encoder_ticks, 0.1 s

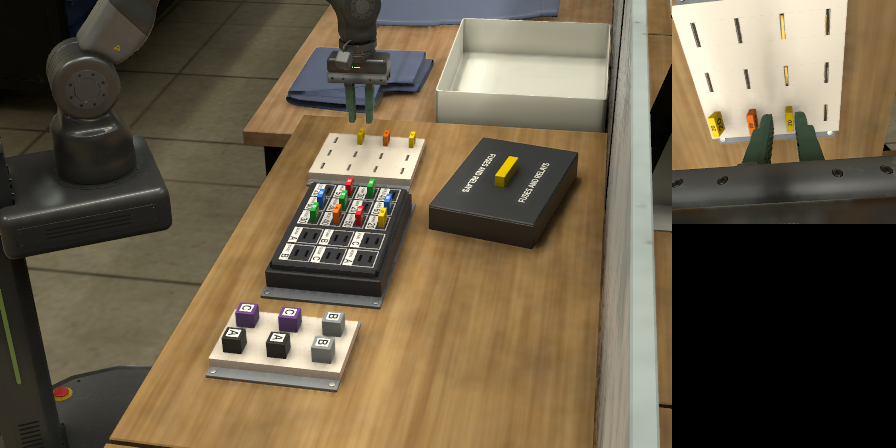R joints 0 41 88 -1 50 -58, 555 -70 84, 1 -2 -100, -85 52 -1, 22. Torso joints 487. Base. Camera -72 -1904 963, 26 83 -50, 95 -32 -4
2050,2516,3053,2035,2618,1386,22,487,0,0,2048

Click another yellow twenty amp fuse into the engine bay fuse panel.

2030,2554,3057,2039,2575,1404,22,487,0,0,2048
